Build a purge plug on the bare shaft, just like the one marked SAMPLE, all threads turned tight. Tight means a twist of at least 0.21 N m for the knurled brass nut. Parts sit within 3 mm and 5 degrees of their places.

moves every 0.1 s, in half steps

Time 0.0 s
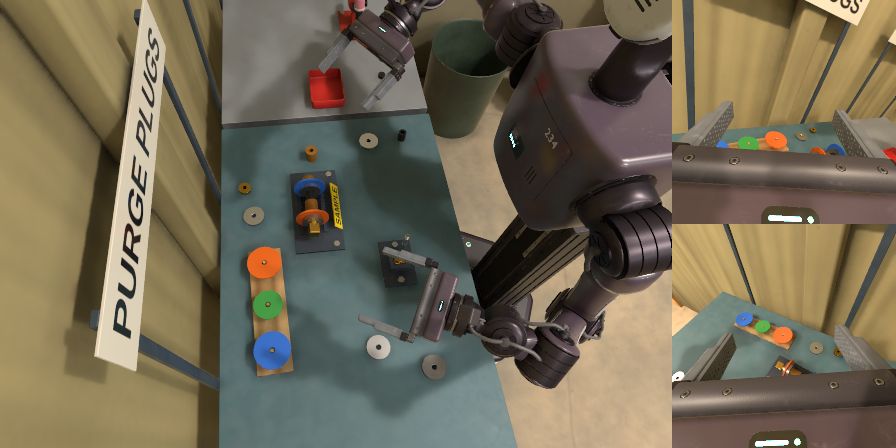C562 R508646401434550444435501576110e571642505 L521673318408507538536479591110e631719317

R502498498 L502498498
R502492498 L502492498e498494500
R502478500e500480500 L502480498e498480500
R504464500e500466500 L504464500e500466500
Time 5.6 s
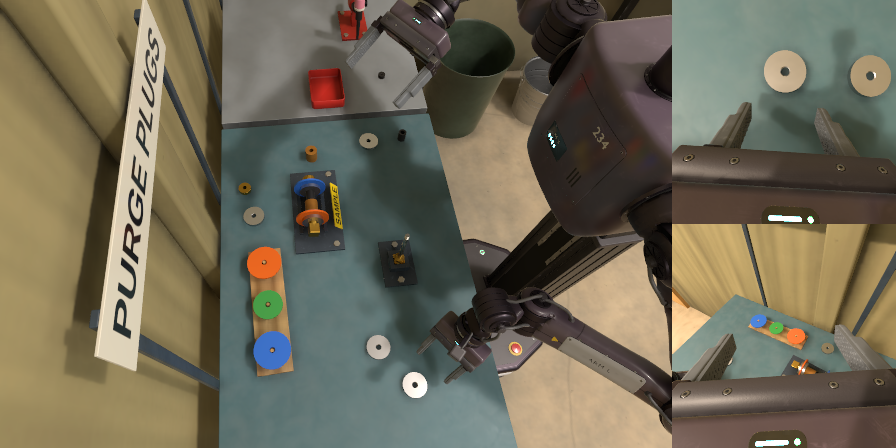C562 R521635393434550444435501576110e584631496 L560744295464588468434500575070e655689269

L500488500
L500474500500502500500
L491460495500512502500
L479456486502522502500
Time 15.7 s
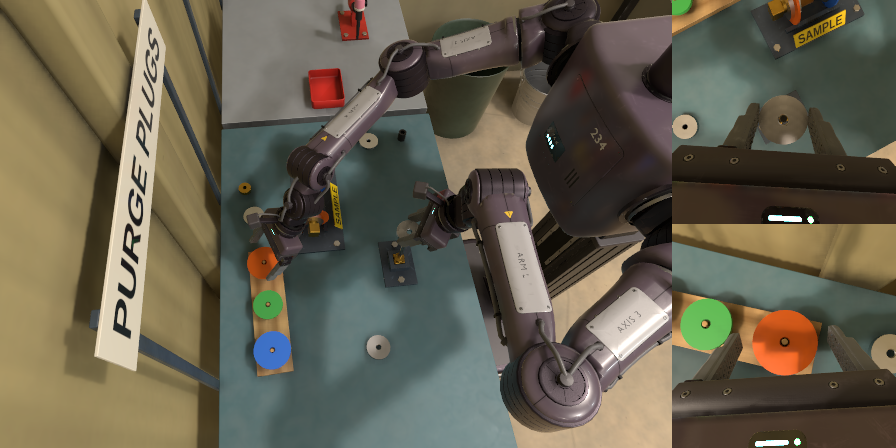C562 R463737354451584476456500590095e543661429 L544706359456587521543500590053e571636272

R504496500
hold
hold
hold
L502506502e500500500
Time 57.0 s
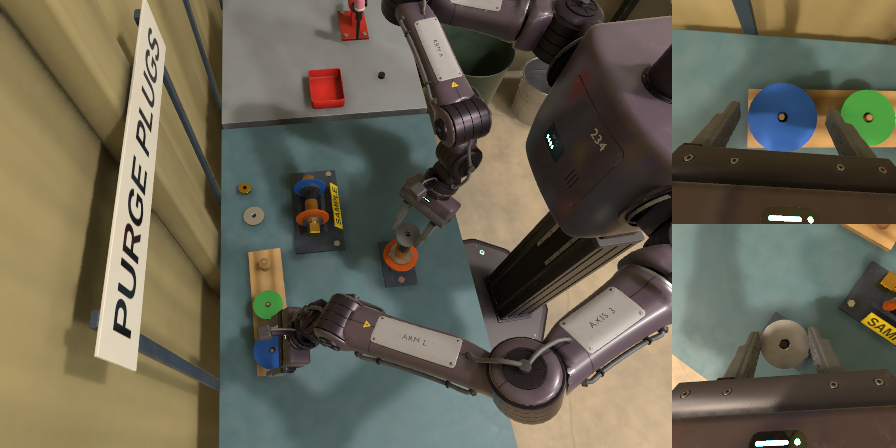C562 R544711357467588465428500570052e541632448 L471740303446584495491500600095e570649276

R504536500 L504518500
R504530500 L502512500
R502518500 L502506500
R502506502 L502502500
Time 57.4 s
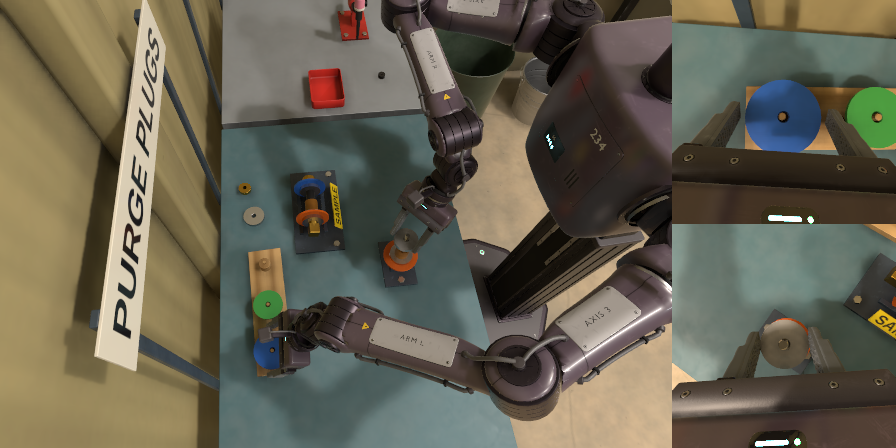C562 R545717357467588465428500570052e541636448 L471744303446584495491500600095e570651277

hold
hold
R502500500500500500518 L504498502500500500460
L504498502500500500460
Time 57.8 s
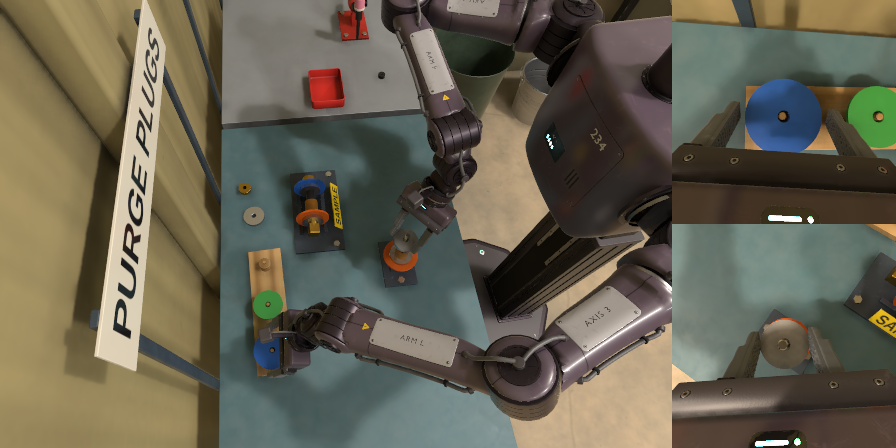C562 R544717357467588465428501570052e541637448 L471744303446584495491500600095e570651277

L502498500500500500460
L502498500
L502498502500500500460
L504498502500500500460
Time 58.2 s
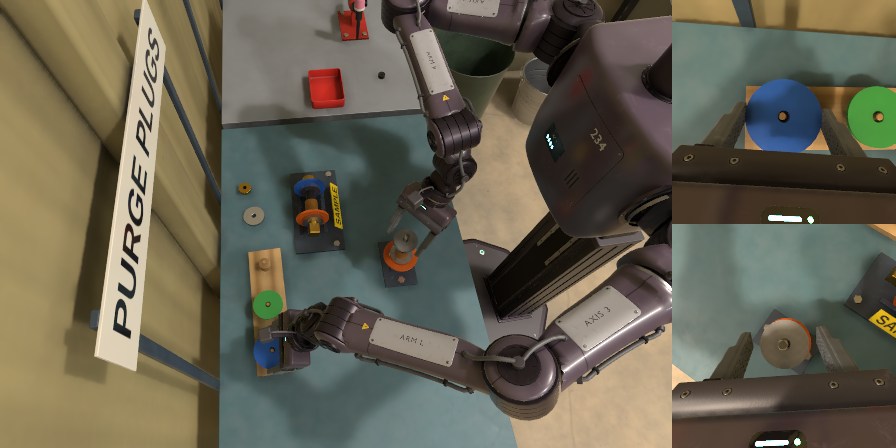C562 R544717357467588465428501570070e541637448 L471744303446584495491500600081e570651277

L502498500500500502490
L502498500500500502490
L504498500500500500490
hold
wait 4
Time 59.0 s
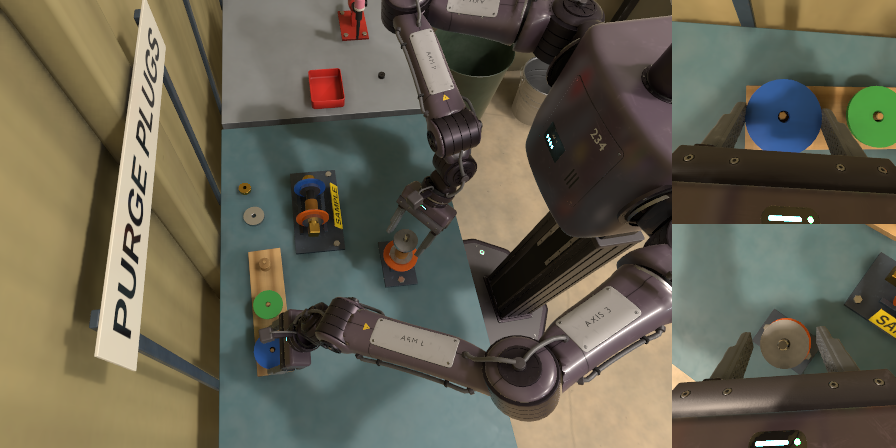C562 R544717357467588465428501570070e541637448 L471744303446584495491500600081e570651277

R506484505 L502486500
R507466509500502502500 L502470502
R500444516500506502500e503460508 L507448507500504500500
R485430526500510502500 L517432512500508500500
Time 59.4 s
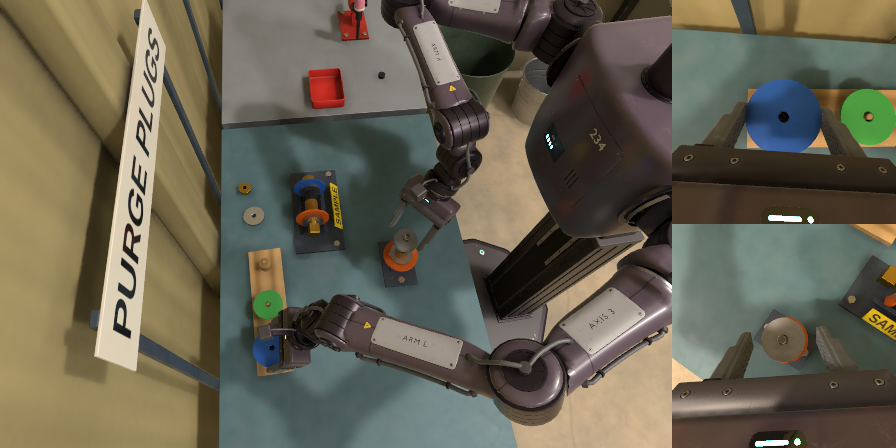C562 R545711359465587466430500571070e541632449 L472738304446584496493500600081e571648275

R456436533500512502500 L534424522500510500500
R431456539500514500500 L546424535500512500500
R411482540500516500500 L555430544500514500500
R401504537498514502500 L561436547500516500500
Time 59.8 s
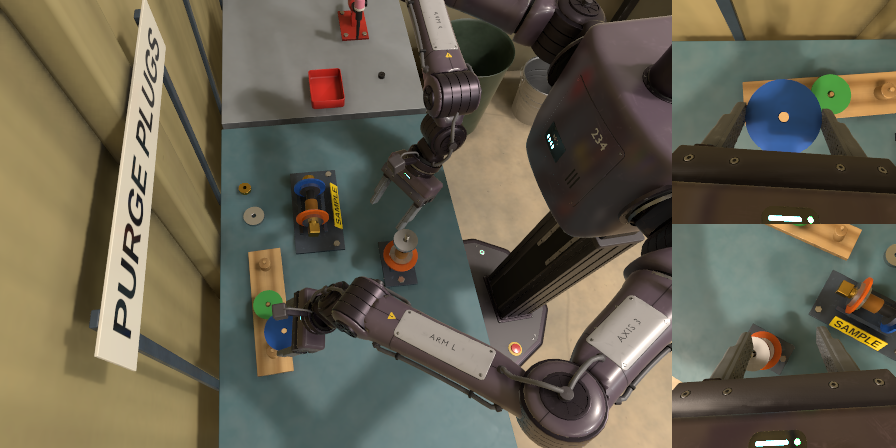C562 R531701366461587469438500578070e546627459 L481722310445584501502500600081e576640267

R401522535500514502500 L565442550500514498500e518470482
R404530533500516504500 L569448552500514498500e514468485
R406538530500516504500 L573456552500514500500
R410544528500514502500e498522500 L576460555500514500500
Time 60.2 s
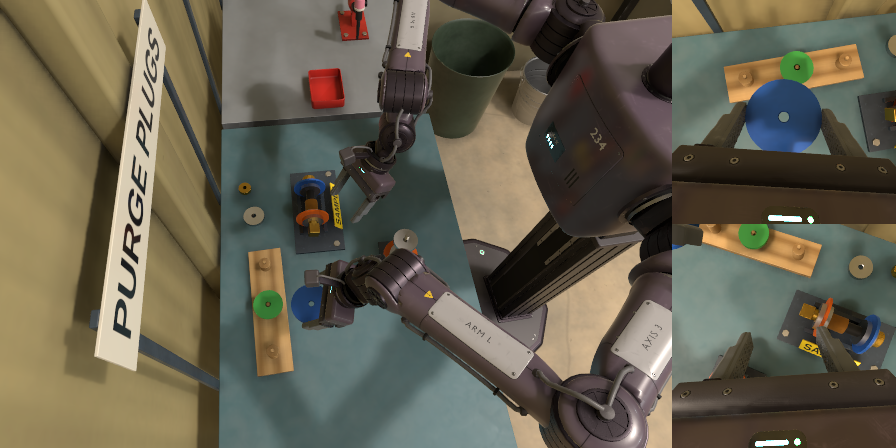C562 R509708373457586473447499585070e548632464 L495711321446584507513500599081e581633262

R413548526498514502500e495516493 L576466557500514500500
R413552526498514504500e493522489 L578472559500516500500
R413554526500514504500 L580482559500516498500
R415556523500516502500 L578482561500514498500
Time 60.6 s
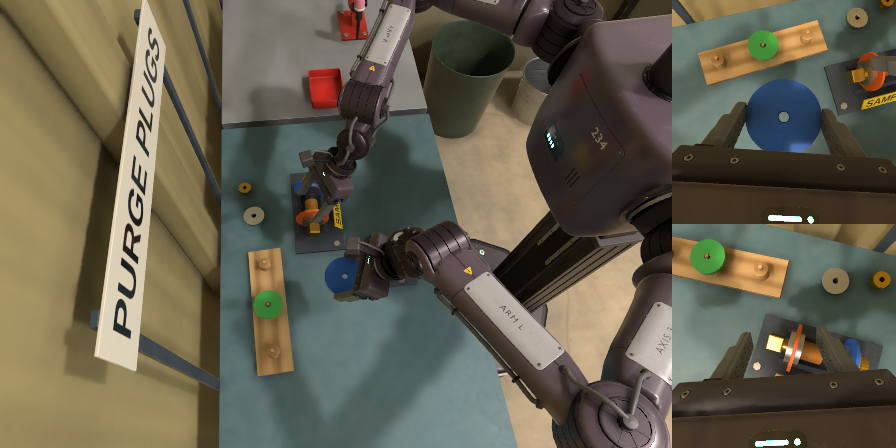C562 R488719379453585478456499590070e547636462 L512705334447584513524500597081e582630260

R419560523498516502500 L582492560500514500500
R419560523498514504500 L582498560500514500500
R419560523500514504500 L582504560500514500500
R419560519500514502500 L580508559500514500500
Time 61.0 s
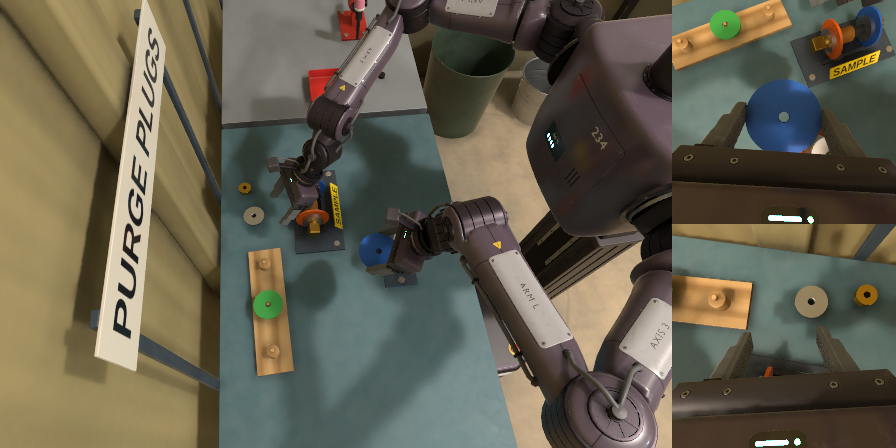C562 R470733385450585483467499594070e544644455 L530704347449584518534500594081e579630263

R424556518498514502500 L574514555500514500500
R430550516498512504500 L565518548500512498500e468502533
R448536512500510504500 L548514536500508498500e477502528
R469520507500506502500 L532508522500506500500
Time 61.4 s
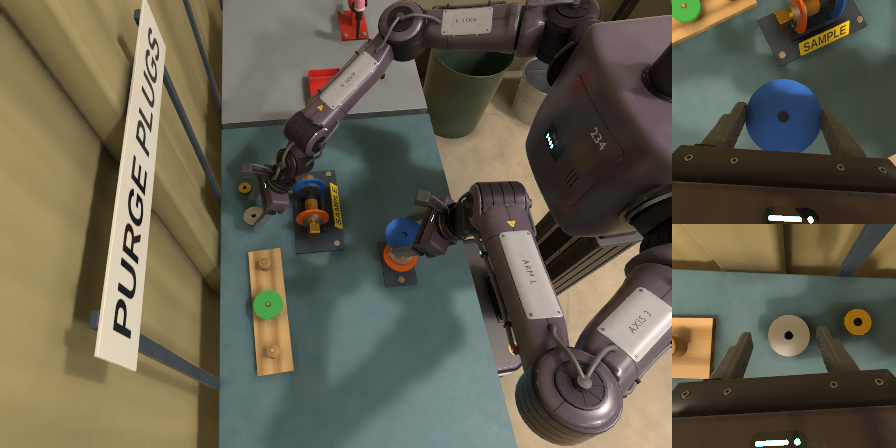C562 R454744389447584487476500597070e542651444 L543708357451584523542500591081e573631270

R488506501 L517502510
R500500498
hold
L502498500
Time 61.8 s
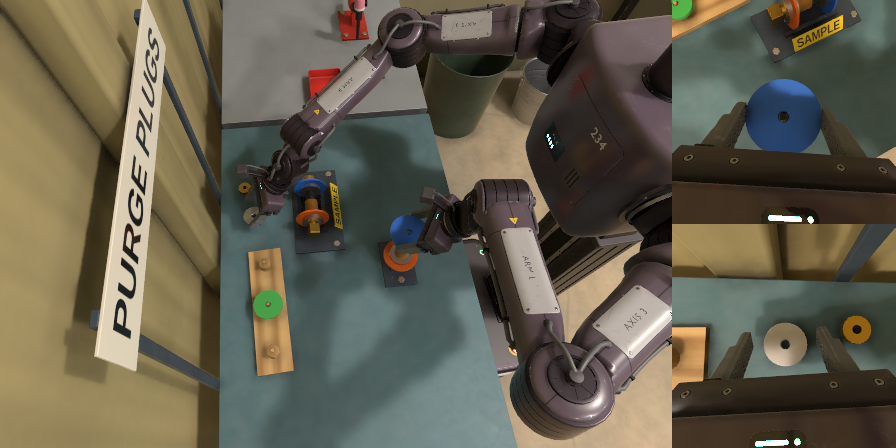C562 R452745390447584487477500597070e542652442 L545708359451584523543500590081e572632271

hold
hold
hold
R502496498
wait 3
R504502500 L502506500
R504504500 L502514500
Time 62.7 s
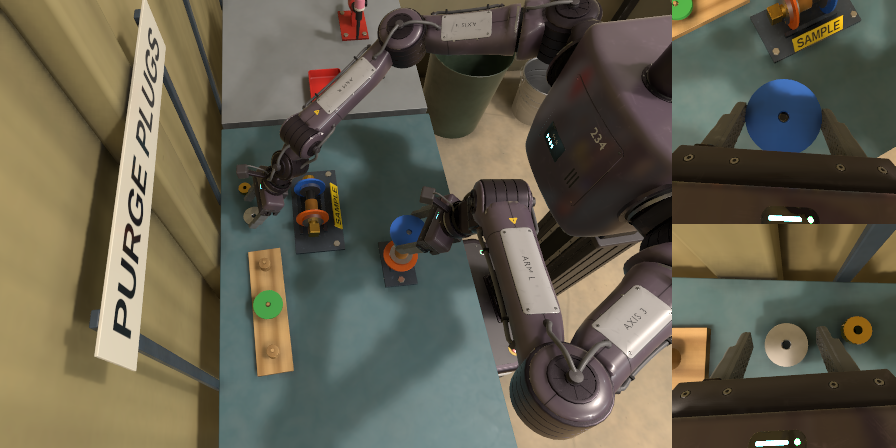C562 R452745389447584487477500597070e542652441 L545709359451584523543500590081e572632271

R502510500 L502516498
R502514500 L502518498
R504516500 L504522500
R504514502 L504526500
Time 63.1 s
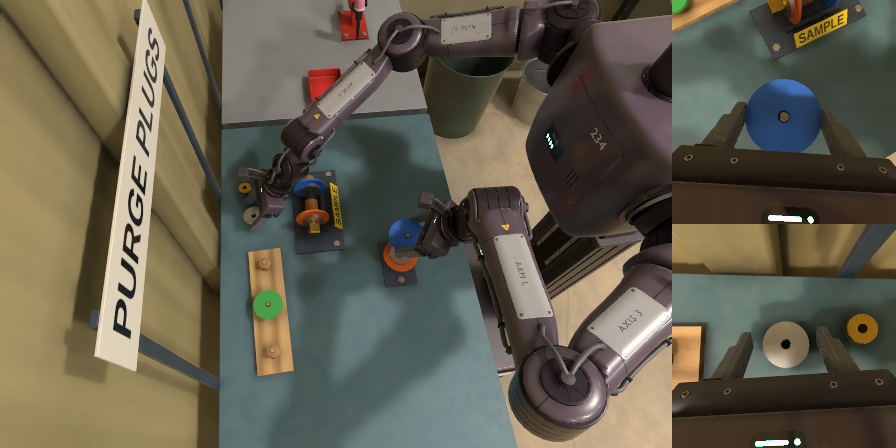C562 R452748389447584487477500597070e542654440 L545713358451584523543500590081e573635270

R502510500 L504522500
R502506500 L502514500
L502506500
hold
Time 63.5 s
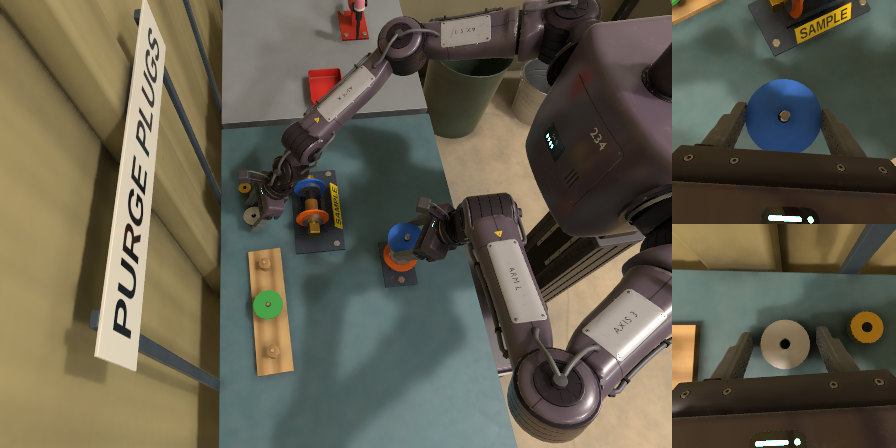C562 R452750389447584487477500597070e542655439 L545717358451584523543500590081e573638270

hold
R502498500500500500460 L502498500500500500514
R502498500500500500460
R504498500500500500460
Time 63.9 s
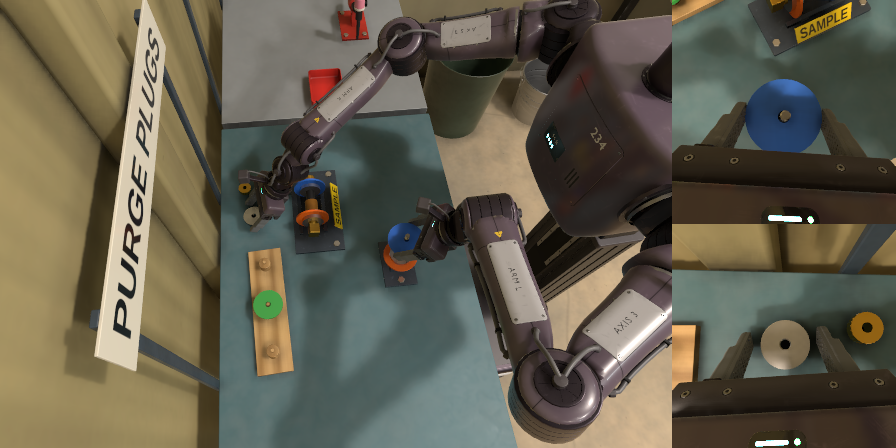C562 R452750389447584487476500597070e542655439 L545717358451584523543500590081e573638270

hold
hold
R502496500500500500460
R502496500500500500490
R502496498500500500490 L504500500
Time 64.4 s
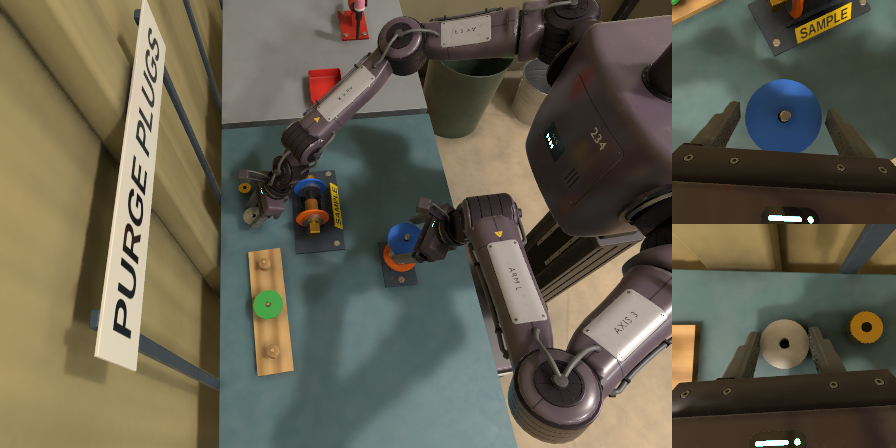C562 R452750390447584487477500597053e542655439 L545717358451584523543500590095e573638270

R504498500500500500490
R504498500
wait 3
L502498500
hold
hold
R504482498 L508488497
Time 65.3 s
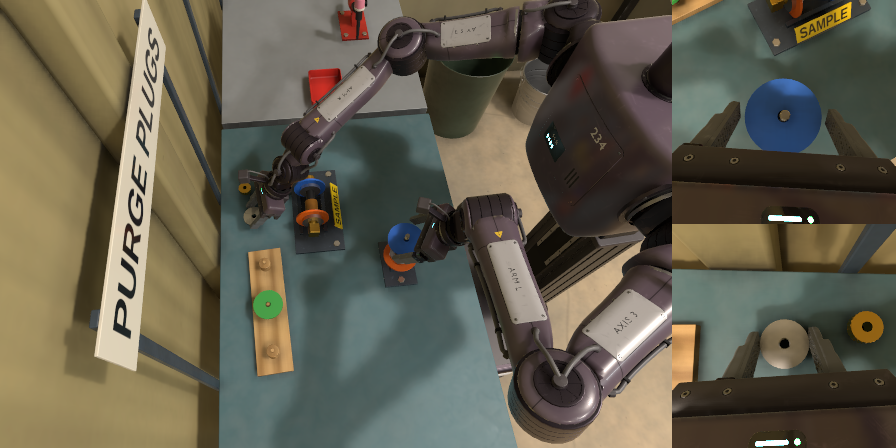C562 R452750389447584487477500597053e542655439 L545717358451584523543500590095e573638270

R508464497500498500500 L515474490500496500500
R527440493500492500500 L523462470500488500500
R550426485500488500500e501452548 L530460449500480500500
R565420477500486500500e505450549 L525474424500472498500
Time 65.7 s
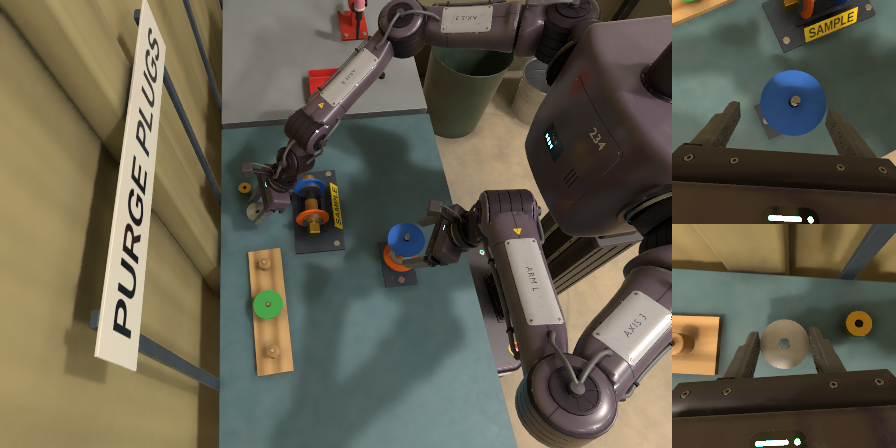C562 R457739387448584484472500596053e542648447 L549710352450584520536500593095e575633267

R578426472500484500500e509454547 L513494403498470498500
R584432469500484500500e511464542 L504512394498470498500
R588440468500484500500 L500522395500468498500
R590442466500484500500 L497528397500468498500
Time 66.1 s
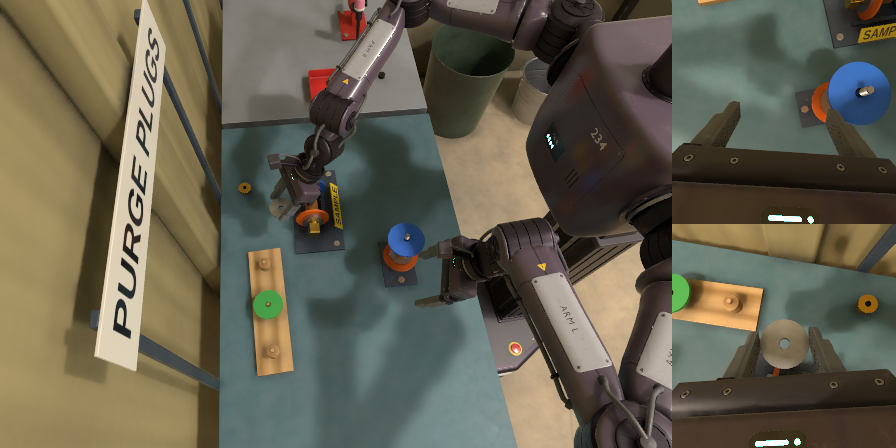C562 R475724381449583478460500592053e545639458 L550712330448585507513499599095e591634253

R594446468500484498500 L493532399498470498500e590510454
R596450467500484498500 L493534401498470498500
R596456467500484500500 L493534403500468498500
R598460467500484500500 L492536407500470498500
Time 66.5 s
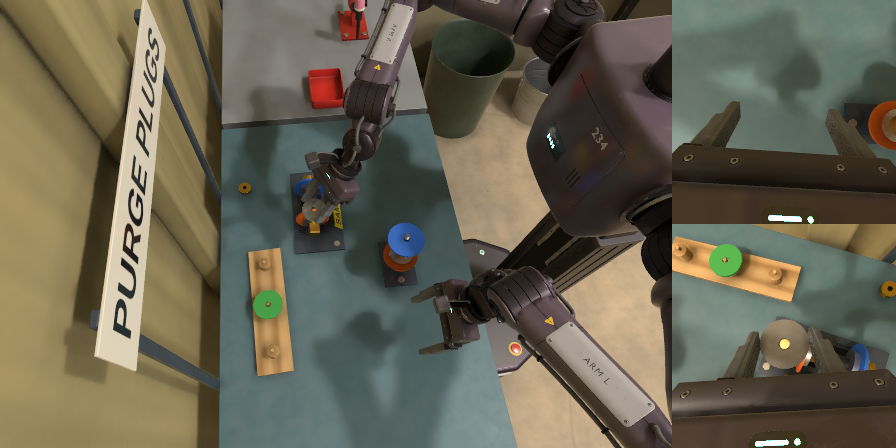C562 R496713374453584472450500586053e547635463 L548720308449586495489499599095e611637244

R601462465500484500500 L493534417498474498500
R603470465500484498500e495482489 L495524441498480500500
R603474465500484498500e490482481 L498514466500488500500
R605480465500484500500e485488472 L500506484
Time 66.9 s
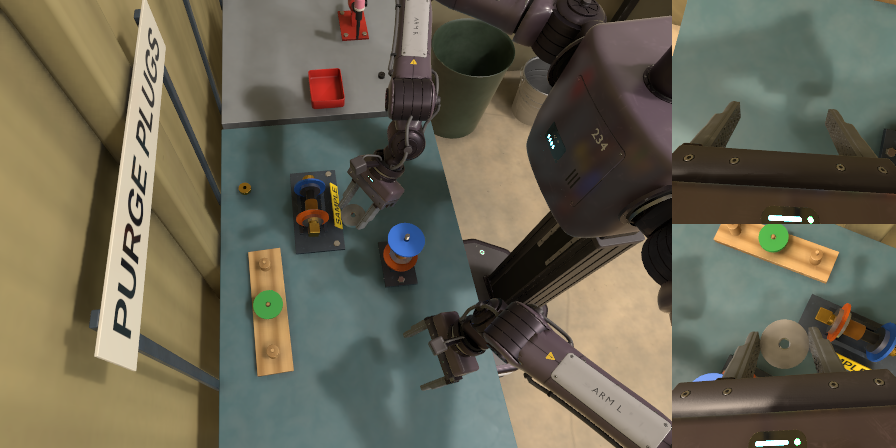C562 R518706366457584467439500580053e547631462 L547725294452587487474500597095e619638242

R605486465500484500500e484494466
R600496467500484500500e481496458
R592504470500486500500
R569506478500490500500
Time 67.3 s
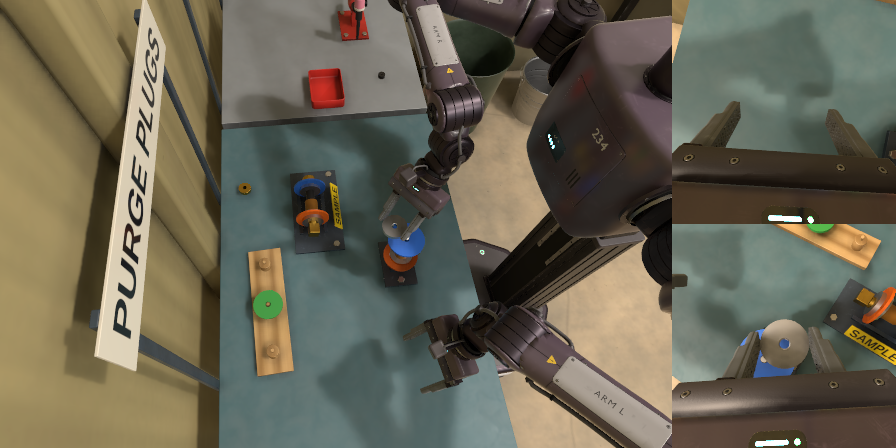C562 R539705358460584462431500572053e543630453 L547726293452587487474500597095e620638242

R544506487500492498500
R521504494
hold
hold
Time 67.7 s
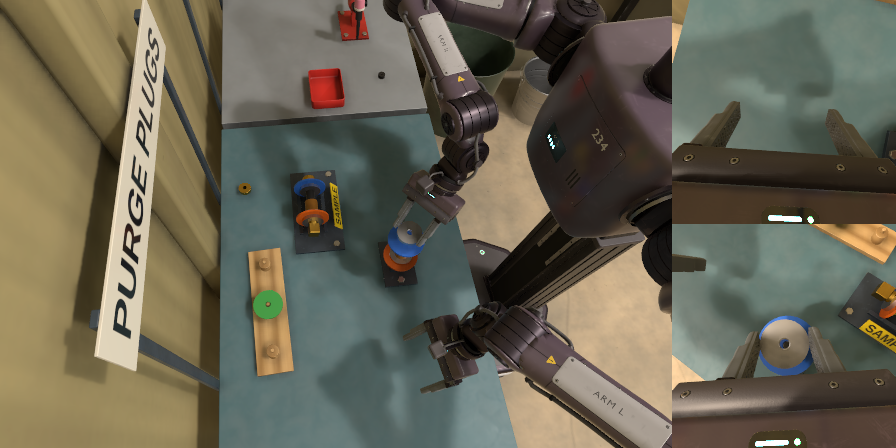C562 R545706356462584461428500570053e542630449 L547726293452587487474500597095e620638242

hold
hold
hold
R502498504
hold
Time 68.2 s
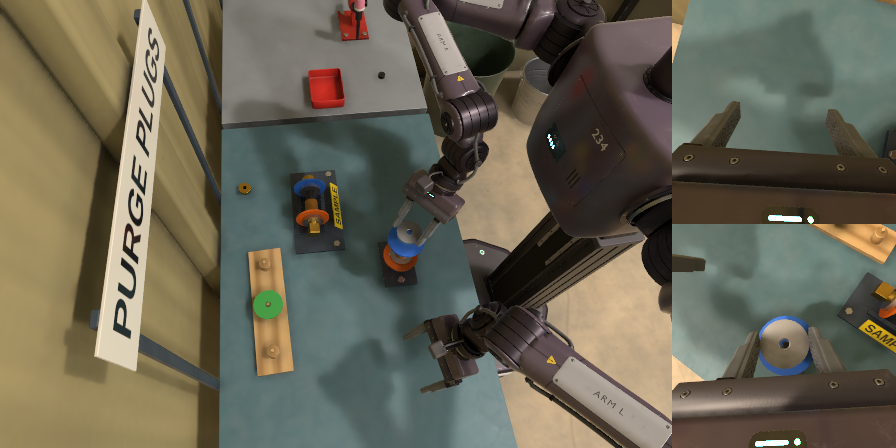C562 R545706356462584461428500570053e542630449 L547726293452587487474500597095e620638242

R502500504
hold
hold
R502498502
R502502502
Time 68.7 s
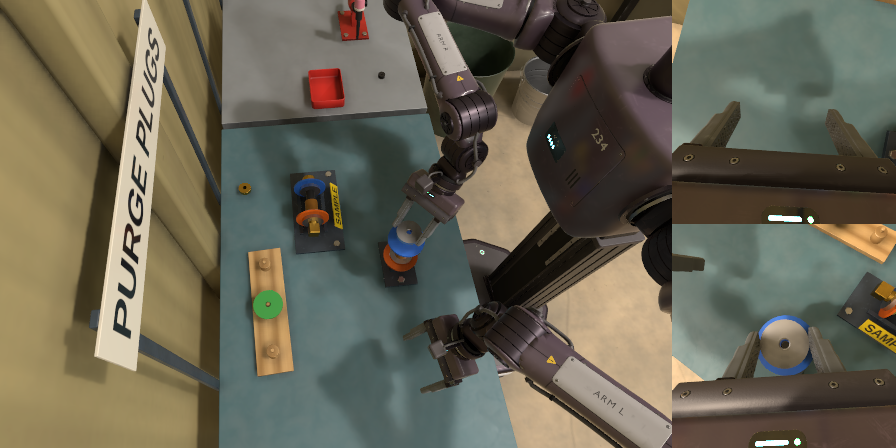C562 R545706356462584461428500570053e542631450 L547726293452587487474500597095e620638242

R502510502
R504520504
R504524504
R502524502
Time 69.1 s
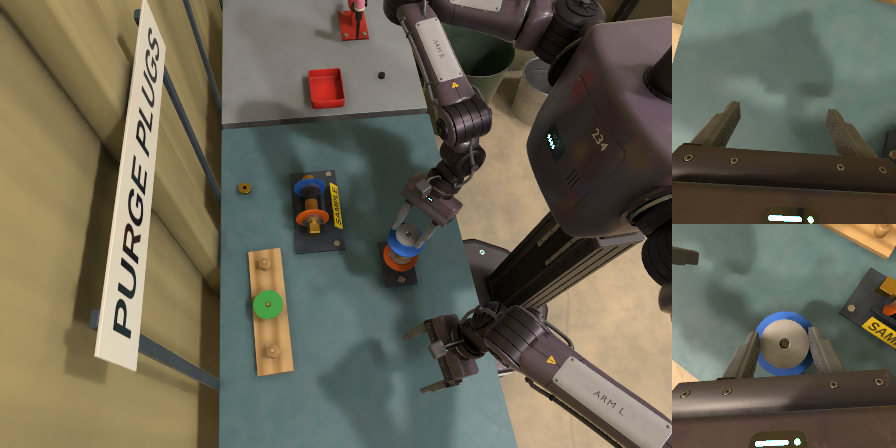C562 R545711357462584461428500570053e542633450 L547726293452587487474500597095e620638242

R502520502
R502514502500500500517
hold
hold
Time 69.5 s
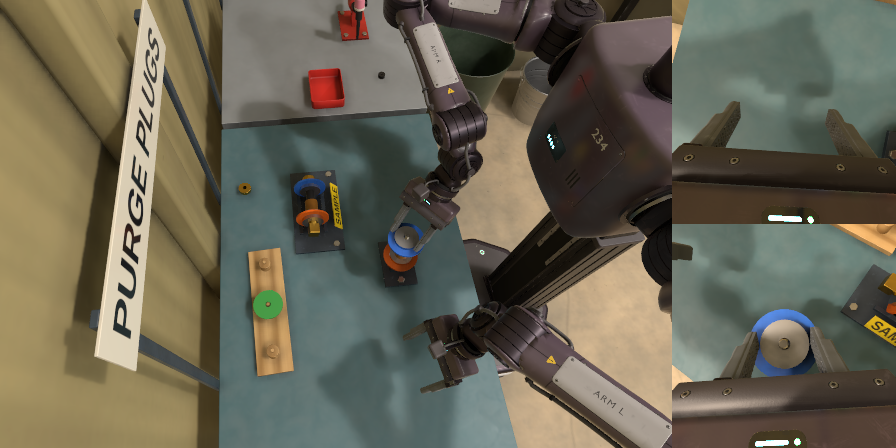C562 R544714357462584461428500570064e542636450 L547726293452587487474500597095e620638242

hold
hold
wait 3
R506486505
R505472511500502500500
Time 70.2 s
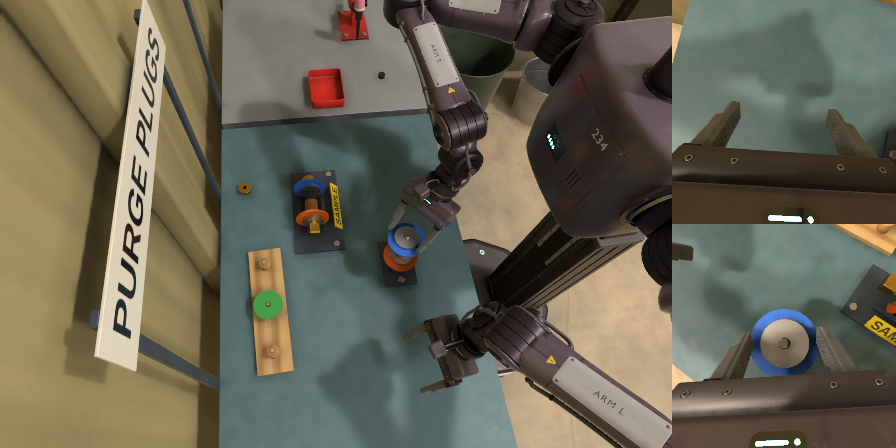C562 R545713357462584461428500570070e542635450 L547726293452587487474500597095e620638242

R489454523500508502500
R468442537500512500478
R443448546500514500500e526466557
R422464552500516500500
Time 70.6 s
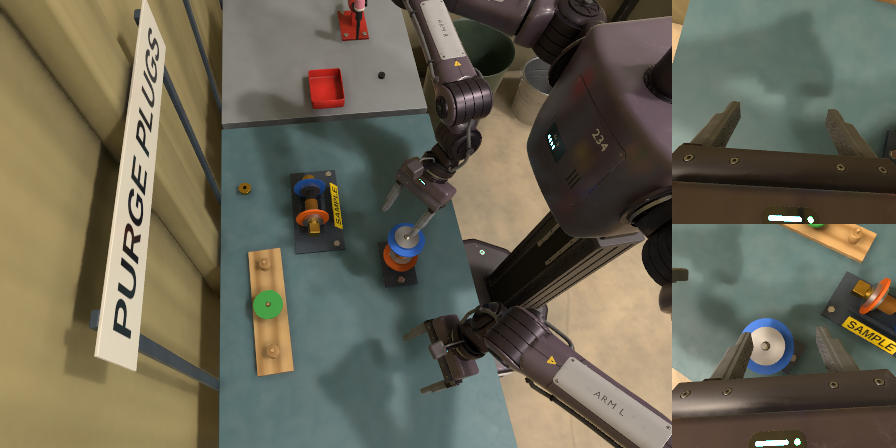C562 R540703362460584463433500574070e545628458 L547726293452587487474500597095e620638242

R410482552500516500500
R408496550500516500500
R408510550500516500500
R410518548500518500500
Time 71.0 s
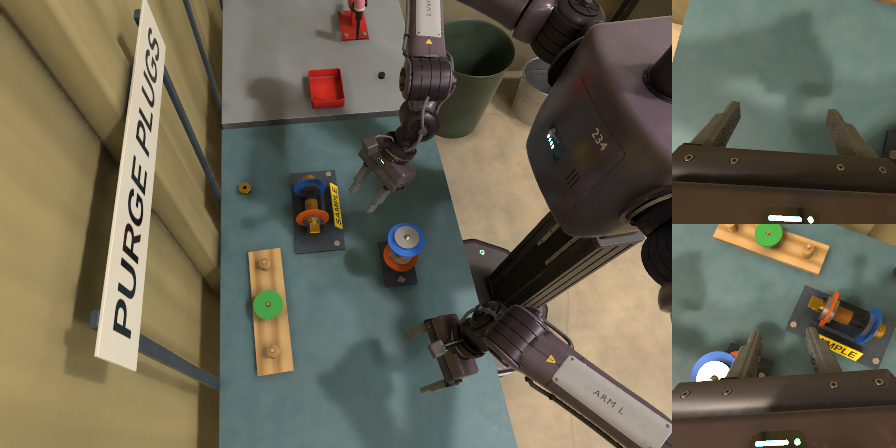C562 R517701374455584469444500583048e551629469 L547726293452587487474500597095e620638242

R412526548500518502500e510514517
R412532546500516502500e503512508
R414538545500516502500e500516502
R417542543500516500500e497516494
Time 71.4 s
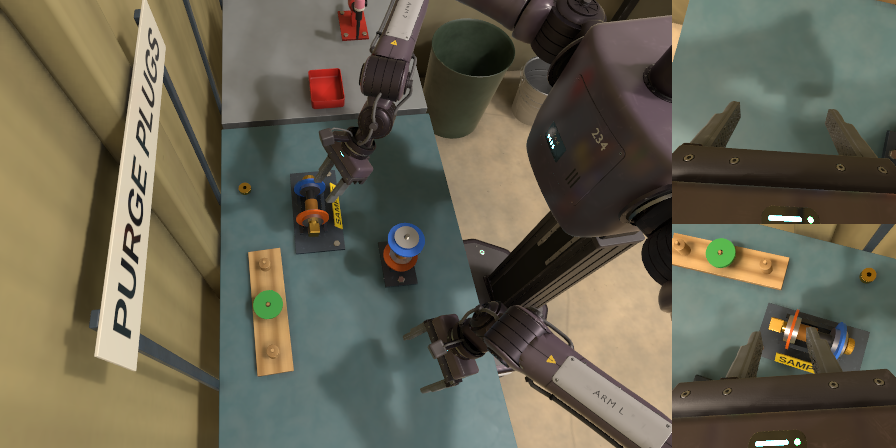C562 R497708384452584476455500589048e552632471 L547726293452587487474500597095e620638242

R417544541500516500500
R419548539500516502500
R421550539500516502500
R423554540500518500500
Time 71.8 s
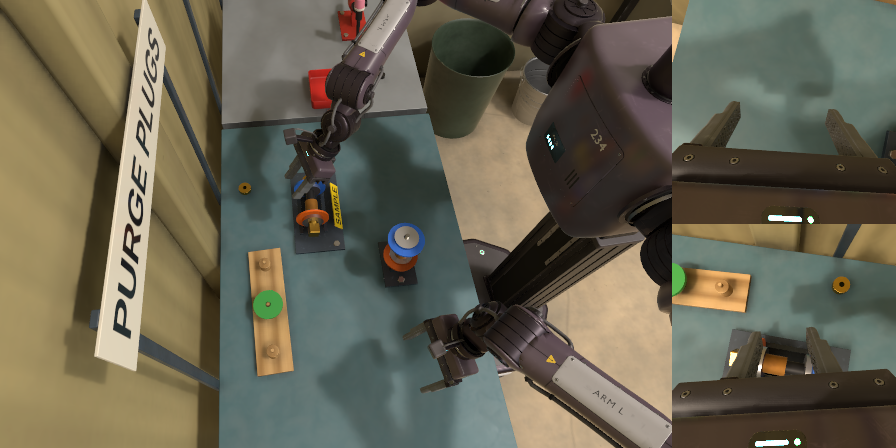C562 R481718392449584481465500593048e550637468 L547726293452587487474500597095e620638242

R425554540498518502500
R425556538498516502500
R423556538500516500500
R424554536500516500500
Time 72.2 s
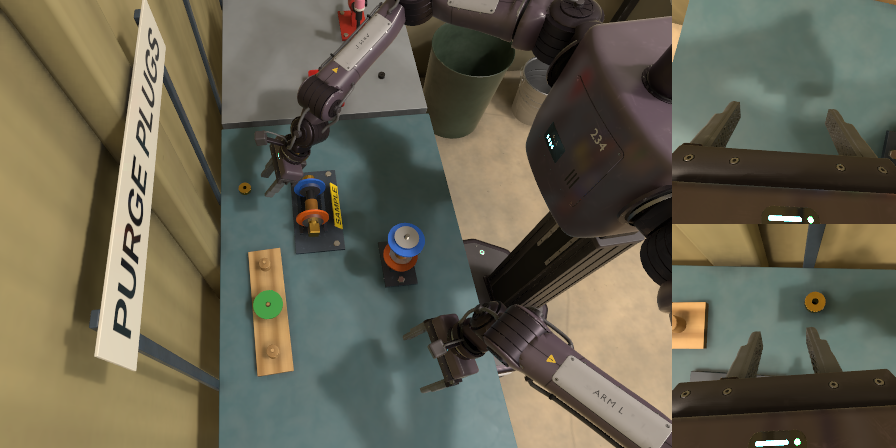C562 R461732402447584488478500598048e546643461 L547726294452587487474500597095e620638242

R428552534500516502500
R436544533500514502500
R453530525500510502500
R470514513500506502500
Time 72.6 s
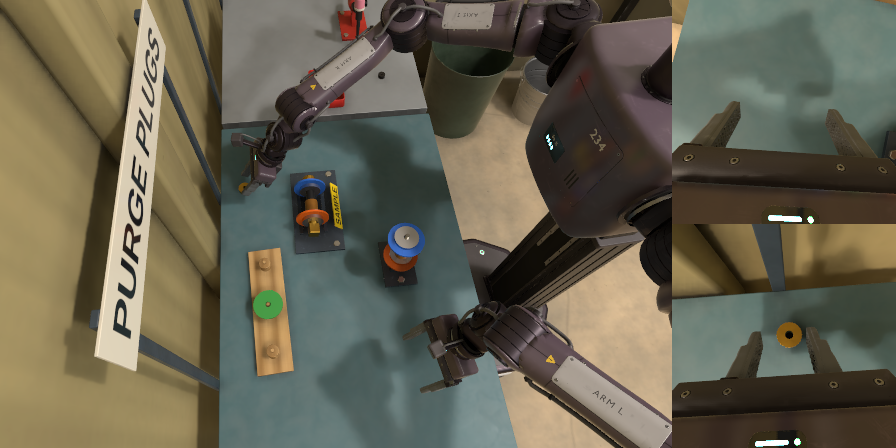C562 R447742409446584494488500599048e543650449 L547726293452587487474500597095e620638242

R489504505
R500500502500502500500
hold
hold
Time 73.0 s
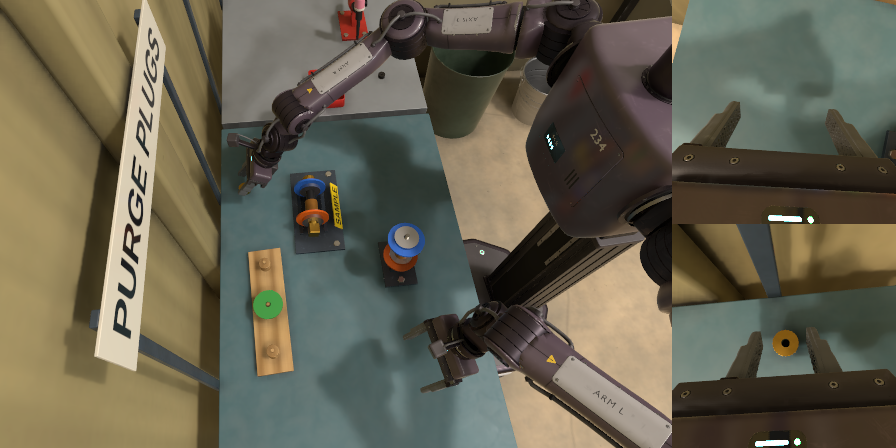C562 R445743410446584495490500599048e543651447 L547726293452587487474500597095e620638242

R502512502
R500526502
R500530500
R500524500
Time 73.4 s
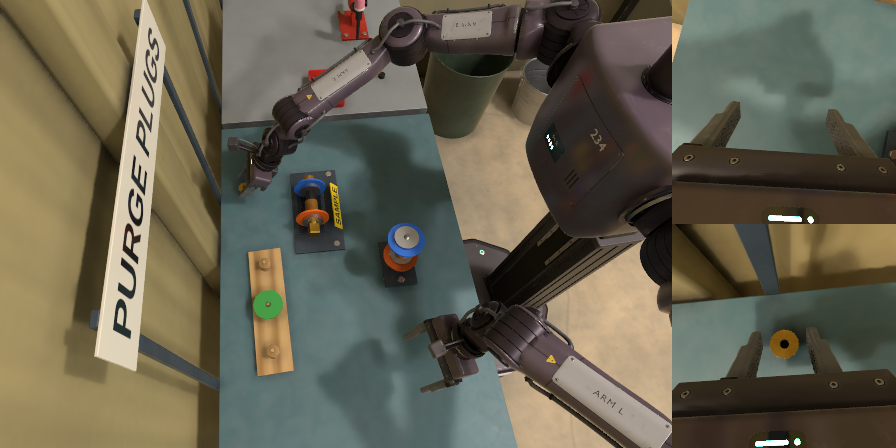C562 R445747410446584495490500599048e543654444 L547726293452587487474500597095e620638242

R504516502
hold
hold
R504496502500500500460
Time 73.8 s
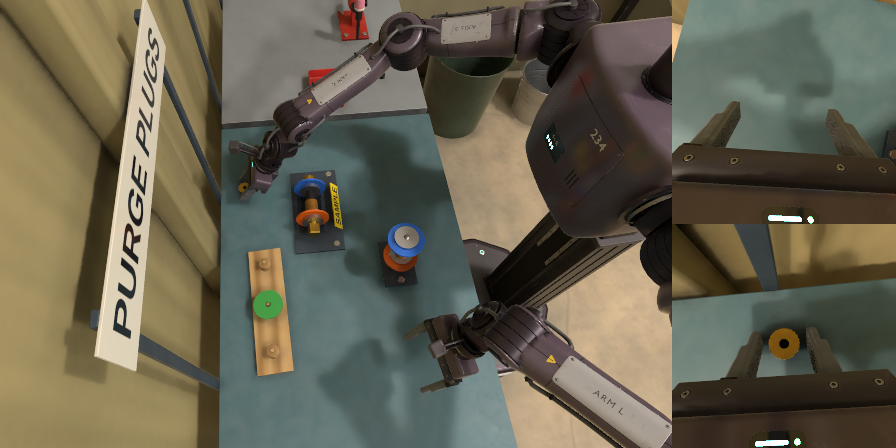C562 R445750410446584495490500599048e543656443 L547726293452587487474500597095e620638242

R502496500500500500460
R502498500500500500460
hold
R504498502500500500462
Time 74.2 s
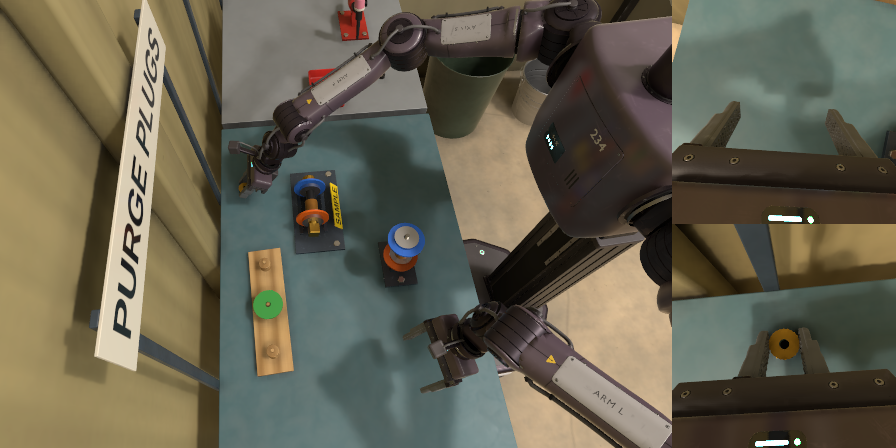C562 R444750410446584495490500599032e543656443 L547726293452587487474500597095e620638242

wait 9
R504496500
hold
hold
hold
R504482500500498500500
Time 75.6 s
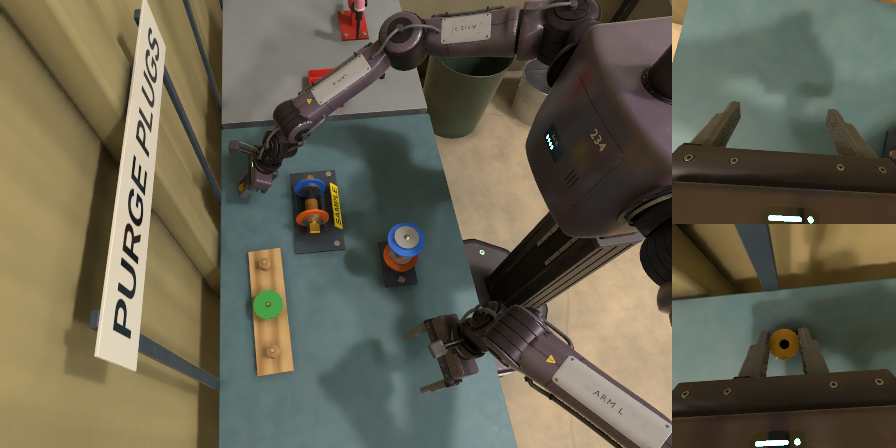C562 R445749410446584495490500599031e543655443 L547726293452587487474500597095e620638242

R510466497500496500500
R528444487498492500500
R551432476500486500500e508452555
R568428467500484500500e512452556
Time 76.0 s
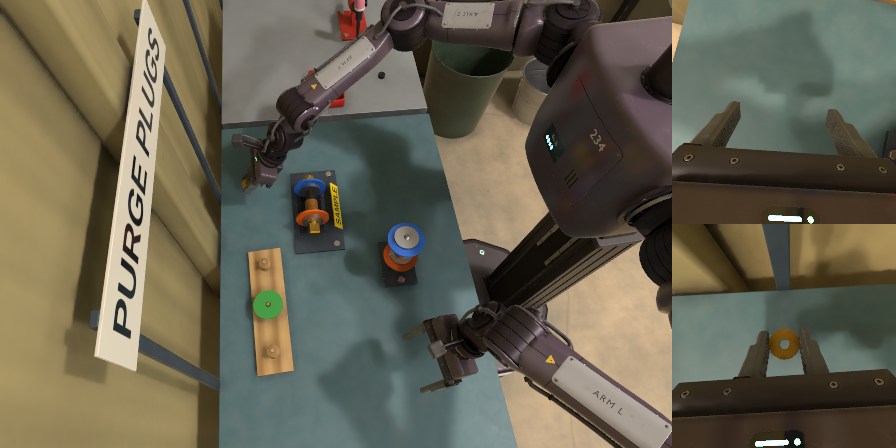C562 R450739407446584491484500599031e544648453 L547726293452587487474500597095e620638242

R581436461500482500500e516460552
R586442455500482500500e517464546
R588450453500482500500
R590452452500482498500
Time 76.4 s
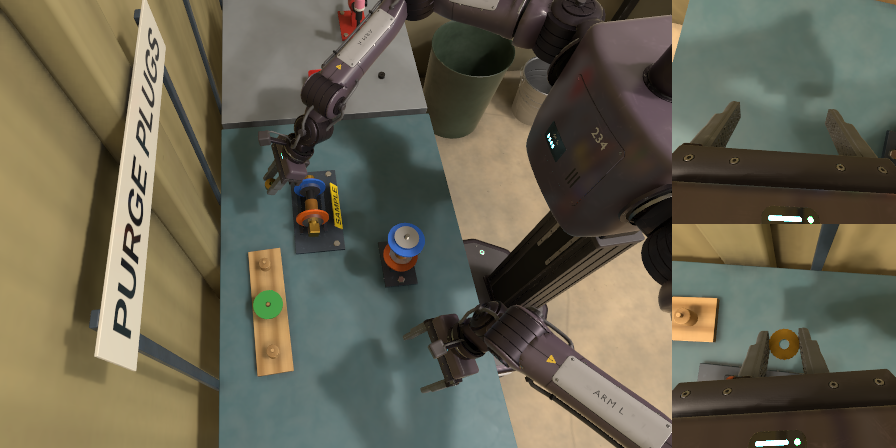C562 R468726397447583484471499596031e548640464 L547726293452587487474500597095e620638242

R592454452500482498500
R594456452500482500500
R594460452498482500500
R594460452498482500500
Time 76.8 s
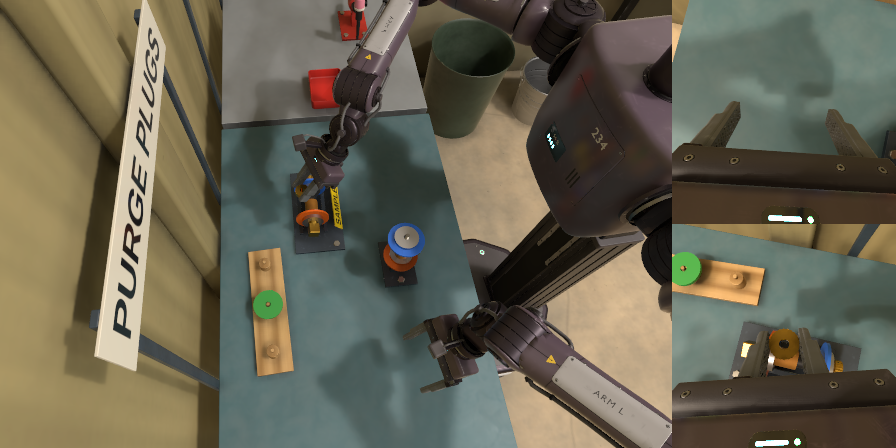C562 R488716387450583477458500591031e551636469 L547726293452587487474500597095e620638242

R596464450500482498500
R594466450500482498500e493484491
R594468450500482500500e488480485
R598472451500482500500
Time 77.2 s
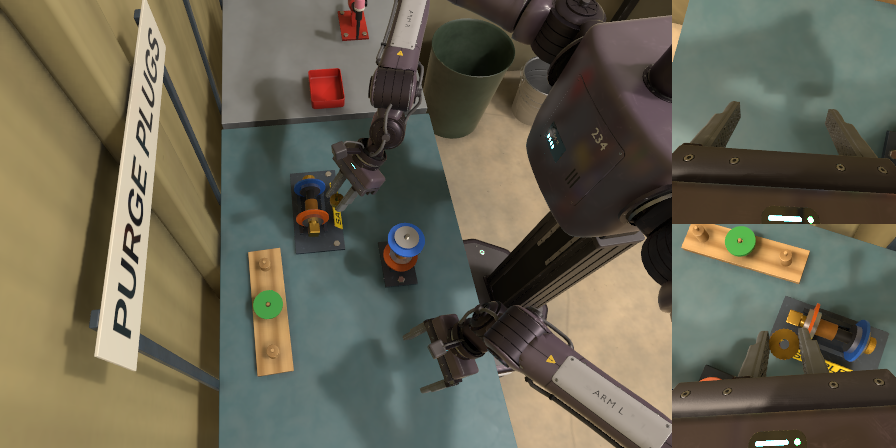C562 R509709376454584470446500584031e551632469 L547726293452587487474500597095e620638242

R598476451500482500500
R598480451500482500500
R598486451500484500500
R596494450500484500500
